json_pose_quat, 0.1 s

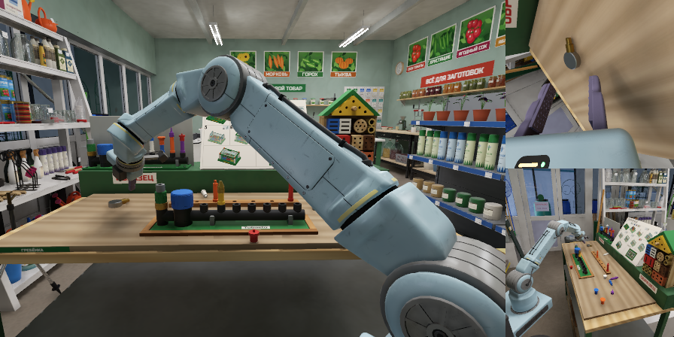R 817 18 99, 58 -18 -79, -81 -25 -53, 48. Base. Camera 42 324 288, 67 -72 -18, -73 -69 0
{"arm": {"position": [0.817, 0.018, 0.099], "rotation": [0.121, -0.734, 0.599, -0.297], "gripper": 0.048}, "base": [0.000, 0.000, 0.000]}

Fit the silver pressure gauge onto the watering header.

{"arm": {"position": [0.837, 0.025, 0.086], "rotation": [0.047, -0.788, 0.502, -0.355]}}
